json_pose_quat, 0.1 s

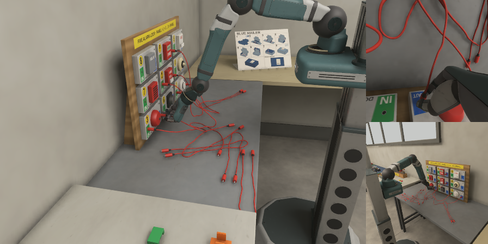R 692 158 878, 93 -20 -31, -14 60 -79, 2, tips 17 34 124, 16 57 126, 7 45 63. Base. Camera 155 1236 1442, 34 -83 -45, -93 -36 -4
{"arm": {"position": [0.692, 0.158, 0.878], "rotation": [0.486, -0.303, 0.751, -0.328], "gripper": 0.002, "thumb": [0.017, 0.034, 0.124], "index": [0.016, 0.057, 0.126], "middle": [0.007, 0.045, 0.063]}, "base": [0.000, 0.000, 0.000]}

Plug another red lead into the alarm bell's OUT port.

{"arm": {"position": [0.697, 0.158, 0.878], "rotation": [0.510, -0.281, 0.744, -0.329], "gripper": 0.000, "thumb": [0.016, 0.048, 0.120], "index": [0.018, 0.043, 0.120]}}
